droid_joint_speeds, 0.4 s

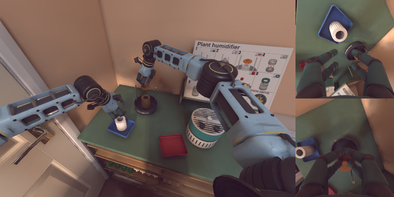R joints 95 30 -94 49 -83 77 -99, 672 -247 1018, 23 12 -96, 47 -88 0, 0, tips 19 -6 131, 19 7 131, -19 15 131, -19 -14 131. L joints 91 17 -93 86 -96 59 58, 542 -70 996, 27 -40 -88, 93 -13 34, 32, tips 18 24 131, 19 -24 131, -19 -24 131, -19 24 131. Torso joints 712. Base. Head -24 42. Camera 132 -35 1419, 68 -30 -67, -41 -91 0

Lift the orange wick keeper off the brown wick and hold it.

[0.09, -0.04, 0.03, -0.08, 0.02, 0.12, -0.03, 1.00, 0.000, 0.000, 0.000, 0.000, 0.000, 0.000, 0.000, 0.000, 0.000, 0.000, 0.000, 0.000, 0.00, 0.00, 0.00, 0.00, 0.00, 0.00, 0.00, 0.71, 0.000, 0.000, 0.000, 0.000, 0.000, 0.000, 0.000, 0.000, 0.000, 0.000, 0.000, 0.000, 0.000, 0.000, 0.000, 0.000, 0.00, 0.00]
